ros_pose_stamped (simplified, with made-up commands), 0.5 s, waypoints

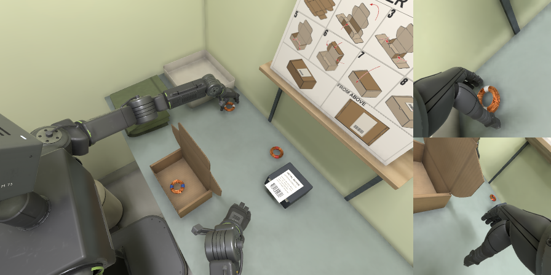R 446 -158 915, 2 1 -100, 84 54 2, 77, tips 12 -6 104, 18 84 105, 3 84 105, -11 85 102, -24 84 88. L 737 322 820, 2 0 -100, -100 -6 -2, 78, tips 13 6 104, 18 -85 106, 3 -84 105, -11 -85 102, -23 -83 88. Base. Camera 311 -274 1650, 24 49 -84, 88 -47 -2
right_pose: {position: {x: 0.4458, y: -0.1578, z: 0.9150}, orientation: {x: 0.477, y: 0.879, z: 0.009, w: 0.006}}
right_gripper: {position: 0.0773}
right_thumb: {thumb_x: 0.0124, thumb_y: -0.0059, thumb_z: 0.1044}
right_index: {index_x: 0.0178, index_y: 0.0840, index_z: 0.1052}
right_middle: {middle_x: 0.0034, middle_y: 0.0841, middle_z: 0.1055}
right_ring: {ring_x: -0.0108, ring_y: 0.0848, ring_z: 0.1024}
right_little: {little_x: -0.0238, little_y: 0.0845, little_z: 0.0877}
left_pose: {position: {x: 0.7375, y: 0.3222, z: 0.8197}, orientation: {x: -0.728, y: 0.686, z: -0.008, w: 0.008}}
left_gripper: {position: 0.0779}
left_thumb: {thumb_x: 0.0126, thumb_y: 0.0060, thumb_z: 0.1044}
left_index: {index_x: 0.0179, index_y: -0.0845, index_z: 0.1055}
left_middle: {middle_x: 0.0032, middle_y: -0.0844, middle_z: 0.1053}
left_ring: {ring_x: -0.0106, ring_y: -0.0850, ring_z: 0.1025}
left_little: {little_x: -0.0231, little_y: -0.0828, little_z: 0.0885}
base: {forward: 0.0000, left: 0.0000, turn_left: 0.000}

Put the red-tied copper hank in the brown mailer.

right_pose: {position: {x: 0.4461, y: -0.1578, z: 0.9147}, orientation: {x: 0.477, y: 0.879, z: 0.009, w: 0.006}}
right_gripper: {position: 0.0772}
right_thumb: {thumb_x: 0.0125, thumb_y: -0.0058, thumb_z: 0.1045}
right_middle: {middle_x: 0.0034, middle_y: 0.0844, middle_z: 0.1047}
right_ring: {ring_x: -0.0107, ring_y: 0.0850, ring_z: 0.1024}
right_little: {little_x: -0.0238, little_y: 0.0847, little_z: 0.0879}
left_pose: {position: {x: 0.7374, y: 0.3221, z: 0.8130}, orientation: {x: -0.728, y: 0.685, z: -0.009, w: 0.010}}
left_gripper: {position: 0.0603}
left_thumb: {thumb_x: 0.0127, thumb_y: -0.0049, thumb_z: 0.1045}
left_index: {index_x: 0.0179, index_y: -0.0747, index_z: 0.1055}
left_middle: {middle_x: 0.0032, middle_y: -0.0742, middle_z: 0.1053}
left_ring: {ring_x: -0.0106, ring_y: -0.0758, ring_z: 0.1025}
left_little: {little_x: -0.0230, little_y: -0.0723, little_z: 0.0917}
